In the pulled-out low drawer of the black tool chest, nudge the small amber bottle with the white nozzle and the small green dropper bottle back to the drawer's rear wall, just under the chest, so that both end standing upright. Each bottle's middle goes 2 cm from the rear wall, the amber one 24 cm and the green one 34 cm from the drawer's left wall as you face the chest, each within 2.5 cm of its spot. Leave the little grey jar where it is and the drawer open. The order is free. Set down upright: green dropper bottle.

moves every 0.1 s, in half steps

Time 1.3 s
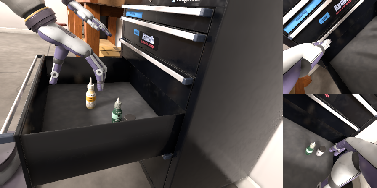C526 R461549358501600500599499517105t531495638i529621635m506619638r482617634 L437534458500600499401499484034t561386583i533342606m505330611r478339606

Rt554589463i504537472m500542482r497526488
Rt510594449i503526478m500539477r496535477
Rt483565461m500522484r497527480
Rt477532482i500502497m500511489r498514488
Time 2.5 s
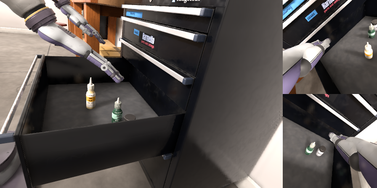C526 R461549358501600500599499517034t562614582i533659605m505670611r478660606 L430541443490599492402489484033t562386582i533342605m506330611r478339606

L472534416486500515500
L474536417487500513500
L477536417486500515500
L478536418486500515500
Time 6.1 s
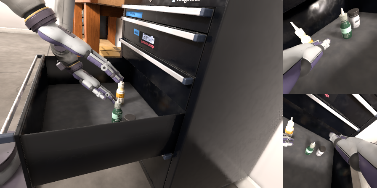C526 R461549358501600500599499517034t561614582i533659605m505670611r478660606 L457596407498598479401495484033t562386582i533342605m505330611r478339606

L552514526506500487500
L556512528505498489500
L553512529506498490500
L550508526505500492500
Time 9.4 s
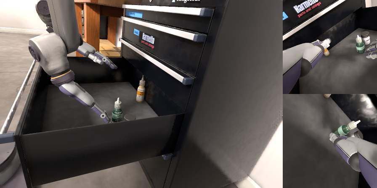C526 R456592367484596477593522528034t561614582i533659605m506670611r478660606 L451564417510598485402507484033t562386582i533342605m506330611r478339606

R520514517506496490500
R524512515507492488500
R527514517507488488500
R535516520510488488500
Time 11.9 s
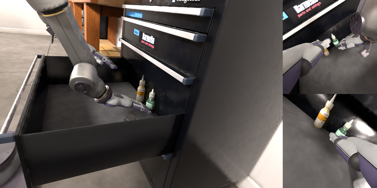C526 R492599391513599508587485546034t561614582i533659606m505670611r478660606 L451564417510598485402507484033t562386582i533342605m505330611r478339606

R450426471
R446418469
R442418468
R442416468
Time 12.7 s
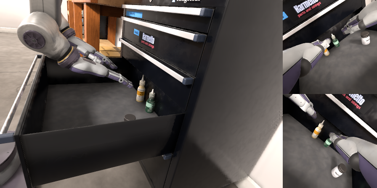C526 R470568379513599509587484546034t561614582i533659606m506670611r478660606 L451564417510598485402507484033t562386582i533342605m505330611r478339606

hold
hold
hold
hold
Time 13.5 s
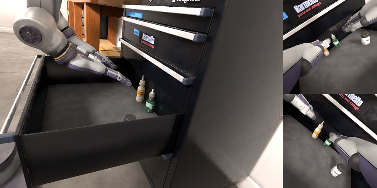C526 R469566378512599508587485547034t561614582i533659606m505670611r478660606 L451564417510598485402507484033t562386582i533342605m505330611r478339606

done
